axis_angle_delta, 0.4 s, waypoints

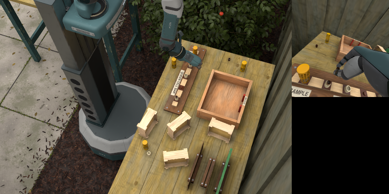R 509 116 83, 8 32 -94, 98 -22 1, 2, tips 15 34 124, 16 58 126, 6 44 72. Camera 800 -906 1662, -25 42 -87, 92 39 -8

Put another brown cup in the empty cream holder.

position: -3.0 -5.0 -0.9; rotation: -0.84 0.30 -0.45 3.9; gripper: 0.0; thumb: 0.0 0.2 -0.1; index: 0.0 -0.2 0.0; middle: 0.0 0.0 0.0
